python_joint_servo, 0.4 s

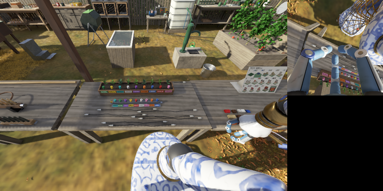R joints -3 -21 -60 123 -20 69 -138, 156 -280 355, 0 0 -100, 0 100 0, 17, tips 0 -17 147, 14 8 146, -14 8 146. Torso joints 588. Base. Head 0 51. Camera 14 151 826, 63 0 -78, 0 -100 0
arm.servo_j([-0.055, -0.368, -1.055, 2.141, -0.341, 1.209, -2.415])
arm.gripper.move(0.017)
arm.move_thumb(0.000, -0.017, 0.147)
arm.move_index(0.014, 0.008, 0.146)
arm.move_middle(-0.014, 0.008, 0.146)
torso.move(0.588)
base.move(0.000, 0.000, 0.000)
head.move(-0.005, 0.892)

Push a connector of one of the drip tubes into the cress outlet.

arm.servo_j([-0.055, -0.368, -1.056, 2.141, -0.341, 1.208, -2.416])
arm.gripper.move(0.018)
arm.move_thumb(0.000, -0.017, 0.146)
arm.move_index(0.015, 0.009, 0.147)
arm.move_middle(-0.015, 0.009, 0.147)
base.move(0.077, 0.034, 0.001)
head.move(-0.004, 0.893)
